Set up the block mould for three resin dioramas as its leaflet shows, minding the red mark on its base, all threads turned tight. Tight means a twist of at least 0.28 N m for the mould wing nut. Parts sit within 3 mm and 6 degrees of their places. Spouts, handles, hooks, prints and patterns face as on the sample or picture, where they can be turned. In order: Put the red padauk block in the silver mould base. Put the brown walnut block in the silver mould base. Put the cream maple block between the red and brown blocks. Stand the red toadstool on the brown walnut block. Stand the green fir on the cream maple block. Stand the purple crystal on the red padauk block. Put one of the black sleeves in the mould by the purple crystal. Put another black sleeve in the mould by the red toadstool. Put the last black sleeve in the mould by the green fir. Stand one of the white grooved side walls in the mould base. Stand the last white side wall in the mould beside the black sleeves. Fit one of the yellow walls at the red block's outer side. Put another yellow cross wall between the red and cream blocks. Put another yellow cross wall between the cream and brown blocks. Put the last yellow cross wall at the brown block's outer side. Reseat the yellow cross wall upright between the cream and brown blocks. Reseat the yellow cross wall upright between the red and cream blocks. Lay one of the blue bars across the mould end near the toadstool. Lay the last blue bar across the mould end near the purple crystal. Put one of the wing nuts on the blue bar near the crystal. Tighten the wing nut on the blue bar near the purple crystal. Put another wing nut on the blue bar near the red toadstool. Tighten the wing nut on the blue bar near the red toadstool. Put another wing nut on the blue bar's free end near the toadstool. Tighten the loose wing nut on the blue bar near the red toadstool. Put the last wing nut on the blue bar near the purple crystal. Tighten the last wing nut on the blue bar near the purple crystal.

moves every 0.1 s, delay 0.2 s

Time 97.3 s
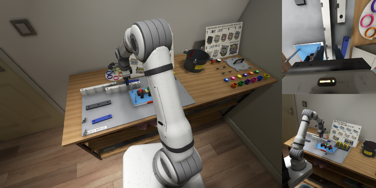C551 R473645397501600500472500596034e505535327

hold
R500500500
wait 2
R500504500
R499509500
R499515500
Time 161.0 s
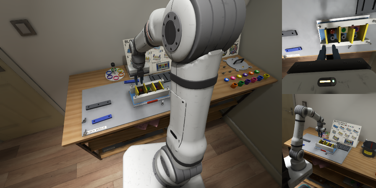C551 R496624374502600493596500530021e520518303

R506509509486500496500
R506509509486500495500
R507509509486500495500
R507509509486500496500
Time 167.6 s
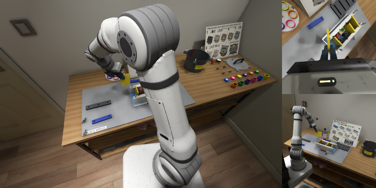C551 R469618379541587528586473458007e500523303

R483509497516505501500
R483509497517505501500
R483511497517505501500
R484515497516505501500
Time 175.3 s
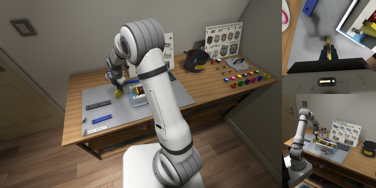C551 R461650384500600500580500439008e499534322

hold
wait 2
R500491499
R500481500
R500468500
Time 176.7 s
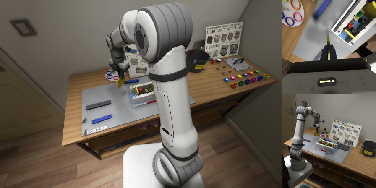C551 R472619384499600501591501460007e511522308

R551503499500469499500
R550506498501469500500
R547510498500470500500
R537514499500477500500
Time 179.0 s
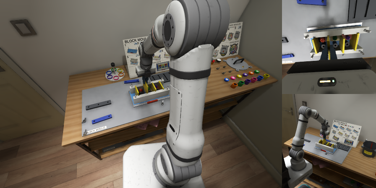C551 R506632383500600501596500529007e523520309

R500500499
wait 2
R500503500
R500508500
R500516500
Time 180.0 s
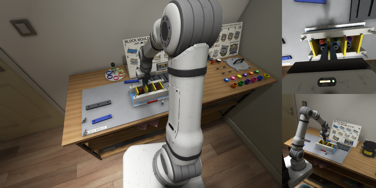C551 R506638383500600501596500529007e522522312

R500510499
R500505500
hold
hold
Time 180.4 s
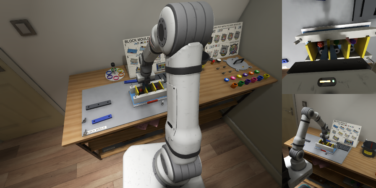C551 R506645383500600501596500529007e521524316

R500502500501500500510
R500502500501500500507
hold
hold
R500499500
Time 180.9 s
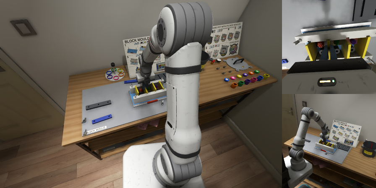C551 R506646383500600501596500529015e521524316

hold
hold
R500491500
R500481500
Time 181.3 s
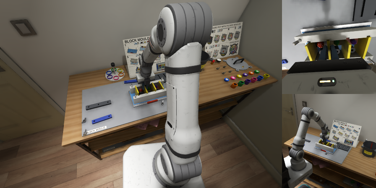C551 R506646383500600501596500529014e521524316

R501468500498500499500
R503463501495500499500
R506474502491500497500
R509490502488500496507
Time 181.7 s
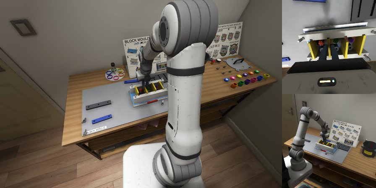C551 R506638383501600500596499529014e522522312

R510500503485500495500
R511501503485500495500
R511501503485500496500
R511501503485500496500
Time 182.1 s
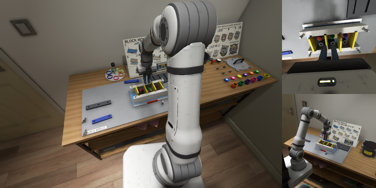C551 R510632384506598481596499529021e522526319

R511501503485500495500
R511500502485500495500
R510500502485500495500
R511500503485500495500
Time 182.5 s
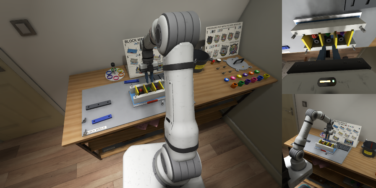C551 R514632385512591461596500529021e521534330

R510500504485500496500
R510500503486500496500
R507506502490499497500
R504511501495499498500
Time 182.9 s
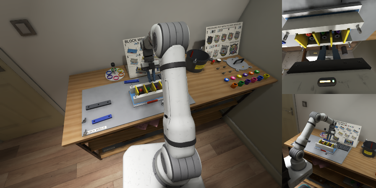C551 R519632387518579442596500529021e521543340

R502509500498500499500
hold
hold
hold
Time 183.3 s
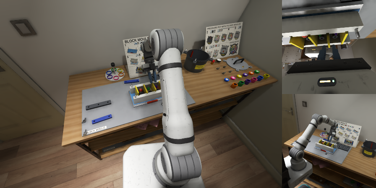C551 R520635387520574436595500530021e521547344

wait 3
R499503499
R499507500
R499511500
R500514500
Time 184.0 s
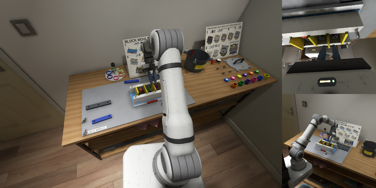C551 R520636387520574436596500530021e521548344

R500514499
R500511500
R500506500
hold
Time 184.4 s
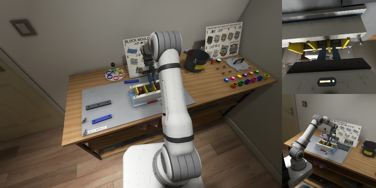C551 R520641387520574436596500530021e521550346

hold
R500499500500500500479
hold
R500500500
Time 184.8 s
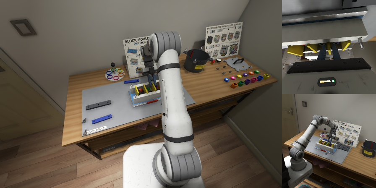C551 R520642387520574436596500530021e521550346

hold
hold
hold
hold
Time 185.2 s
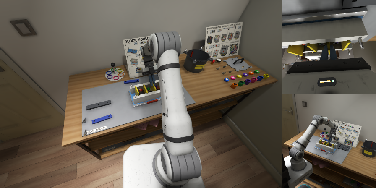C551 R520642387520574436596500530007e521550346

hold
R500492500
R500484500
R500475500
R500471501
R500470501
R500470501
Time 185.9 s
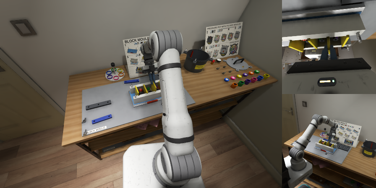C551 R520635387520575436596500530007e521547343

R499469500
R497469500501500499500
R491474498506502497500
R484481497511504494500
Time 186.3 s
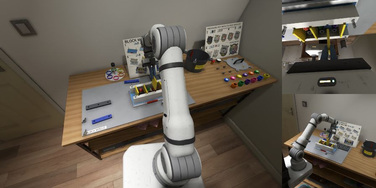C551 R520624387520575436596500530007e521543340

R480489496514505493500
R479494496515505493500
R479496497515505493500
R478496496515506494500
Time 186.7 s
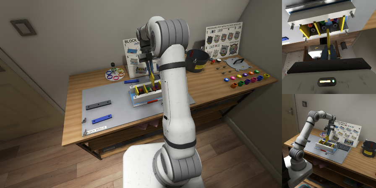C551 R513615386523582448596487523007e518535330

R477496496516506494500
R478496496516506494500
R478495496516506494500
R478496497516506495500
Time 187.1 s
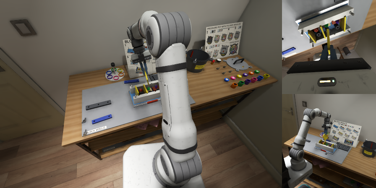C551 R504614385528590466596474511007e514528321

R478495496516506496500
R478495496516506496500
R478496496517506496500
R478499497517506497500
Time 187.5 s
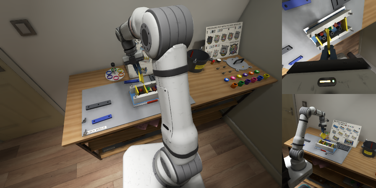C551 R496612384532593482594467497007e512525315

R478502497516507498500
R478505497516507498500
R478507496517506498500
R478508496517506498500
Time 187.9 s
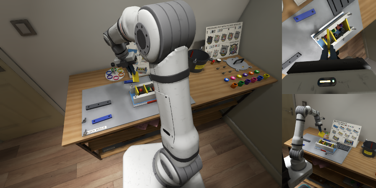C551 R485612382537593504591465477007e508522306

R478508496517506499500
R478509496517506499500
R478508496517506499500
R478508496517506500500
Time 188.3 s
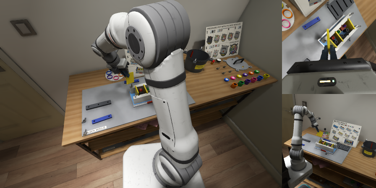C551 R476615381540589523587470461007e503522302

R478508496517505501500
R478508496517505501500
R478508496517505501500
R478510496517505501500
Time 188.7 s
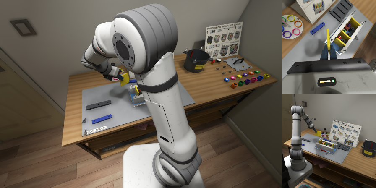C551 R467618379543582539584480450007e499523301

R481518496516504501500
R484528496513503501500
R490536498508502501500
R495539499504501501500
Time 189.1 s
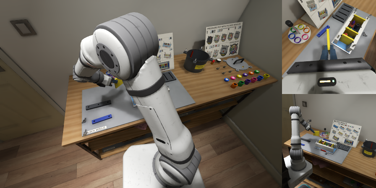C551 R457625378545569556580496440007e487528301

R500540500
R500538500
R501531500
R500523499
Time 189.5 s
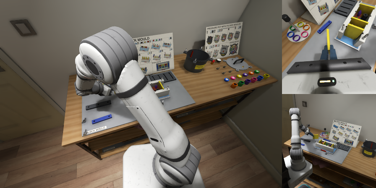C551 R455641377545567559579500439007e479535306

R500512499
hold
hold
hold
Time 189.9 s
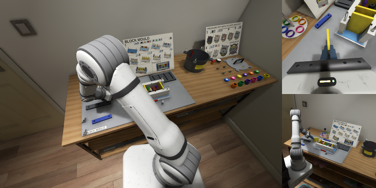C551 R455650377545567559579500439007e476539308

hold
R500501500
R500502500
R500504500
R500504500
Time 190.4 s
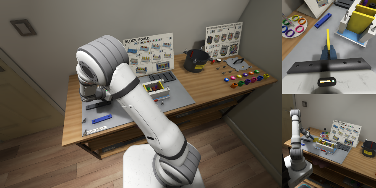C551 R455650377545567559579500439007e476539308

R501504500
R500504500
R500500500
hold
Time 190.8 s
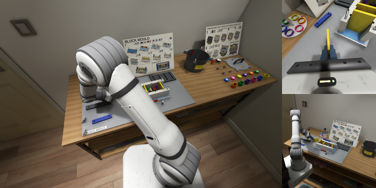C551 R455651377545567559579500439007e475539309

hold
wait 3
R501500500500501500513
hold
hold
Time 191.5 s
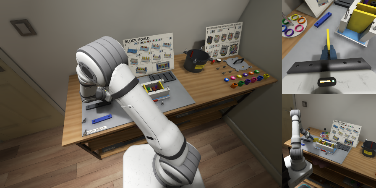C551 R455651377545567559579500439007e475539309

hold
hold
hold
hold
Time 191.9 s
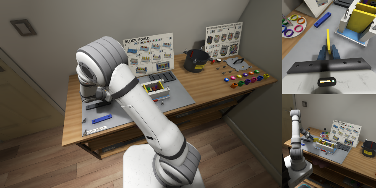C551 R455651377546567559579500439020e475539309

hold
R500493500
R500486500499500500500
R501482501497500502500
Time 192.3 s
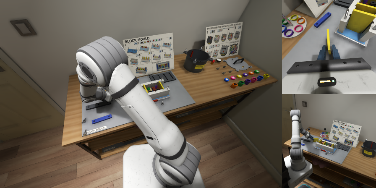C551 R456651377546567559579500439020e476539309

R501482503494500505500
R503489504491500507500
R504496505490500508500
R503500505489500508500
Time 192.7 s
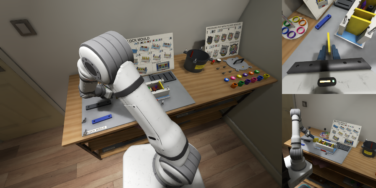C551 R456644378542572555579500439020e482534307

R503500504489500509500
R504500504489500509500
R504500504489500509500
R503500505488500509500
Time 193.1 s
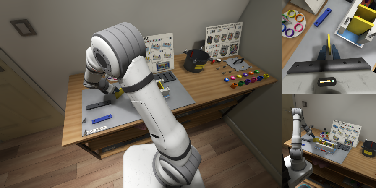C551 R457644380532585542579500439020e489531309

R503499505488500509500
R503499504489500508500
R503499504489500508500
R503499504489500509500
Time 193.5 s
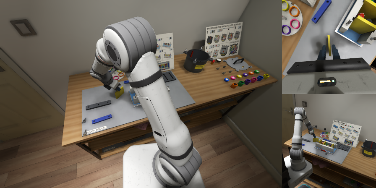C551 R459644382521594527579500439020e494530312

R503499504489500509500
R503498504489500509500
R503498504489500508500
R502498504491500506500
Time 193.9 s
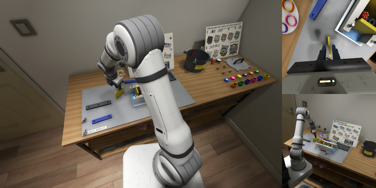C551 R460644383509599512579500439020e499530317

R501499502494500504500
R500500501497500503500
hold
hold
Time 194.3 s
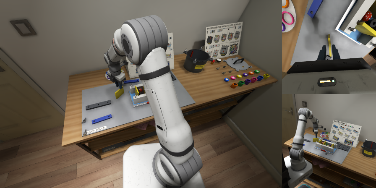C551 R461643385500600500579500439020e501532320

hold
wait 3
R501506498500501499500
R502513497
R501517498
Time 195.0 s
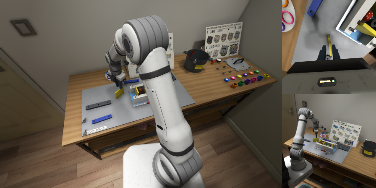C551 R461643385500600500579500439020e501532320

R500516499
R500510499
hold
hold
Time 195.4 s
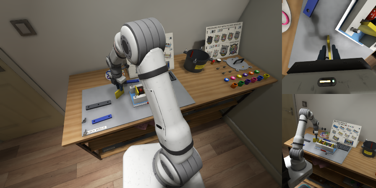C551 R461650384500600500579500438020e499534322

R500499500500500500480
R500500501
hold
hold
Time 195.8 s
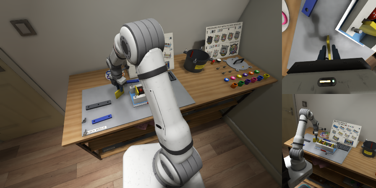C551 R461650384500600500579500438013e499534322

hold
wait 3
R500493500
R500484500
R500471499
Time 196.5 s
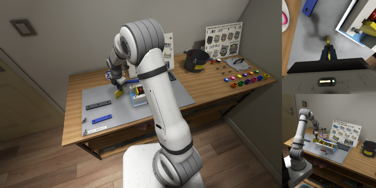C551 R461650384500600500579499438007e499534322

R500461499
R500456500
R502457500500499500500
R510459501500495500500
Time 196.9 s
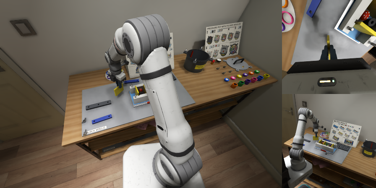C551 R461637384500600500579500438007e503528316

R521462501500490500500
R533475502500485500500
R543489503500480500500
R548498503499478500500
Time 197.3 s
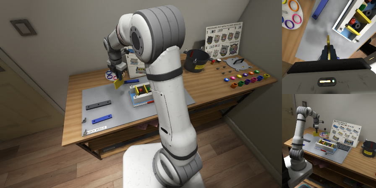C551 R467620384500600501585500447007e510523310

R549500503499477500500
R548502502500477500500
R548504502500477500500
R548504503501477499500
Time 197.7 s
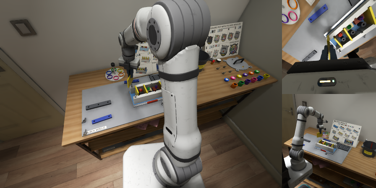C551 R487619385500600500597500476007e518520307

R548505503500477499500
R546507502500478500500
R543509502500480500500
R533511501500485499500
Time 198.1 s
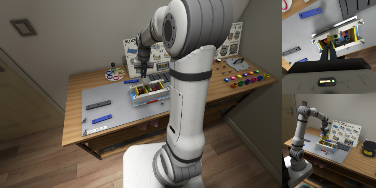C551 R505621386500600500600500505007e523519306

R520512501500490499500
R509511501500495500500
R504508500500498500500
R501505500
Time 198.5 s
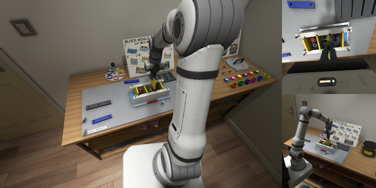C551 R519626387500600500596500529007e528520308

hold
R500501500
hold
hold
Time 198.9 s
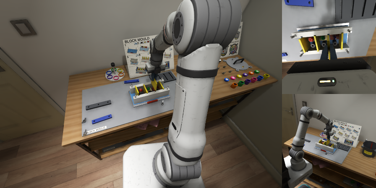C551 R520628387500600500596500529007e528520309

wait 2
R500500500
R500503501
R500505502501500499500
R500505501
R499505500
R500505500
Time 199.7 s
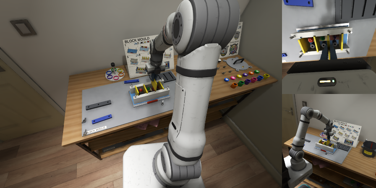C551 R520630387501600500596499529007e528521310

R500505500
hold
R500501499
hold
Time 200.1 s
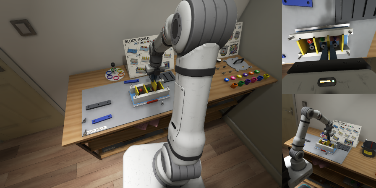C551 R520632387501600501596499529007e528521311

hold
R500505500
R500511500
R500518500
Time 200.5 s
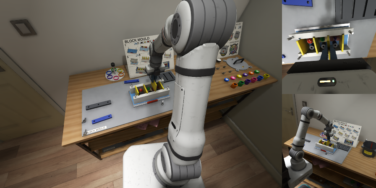C551 R520632387501600501596499529007e528521311

R501522500
R501522500
R500519500
R500513500
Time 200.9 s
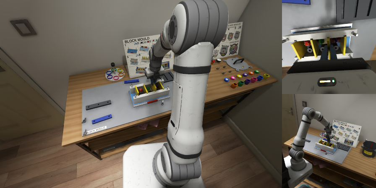C551 R520640387501600500596499529007e527523315

R500509500
R500504500
hold
hold
